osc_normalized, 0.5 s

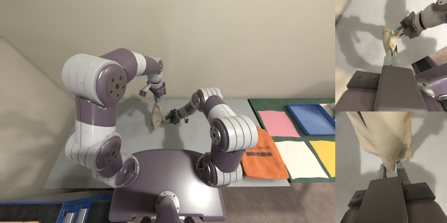R 401 18 938, -2 71 -70, 100 1 -1, 32. L 419 56 1174, 1 0 -100, -76 -65 0, 2. Base. Head 0 57. Camera 12 0 1682, 54 0 -84, 0 -100 0

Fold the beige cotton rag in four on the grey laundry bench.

[0.000, 0.000, 0.000, 0.000, 0.000, 0.000, 0.32, 0.000, 0.000, 0.000, 0.000, 0.000, 0.000, 0.91, 0.000, 0.000, 0.000, 0.000, 0.000]
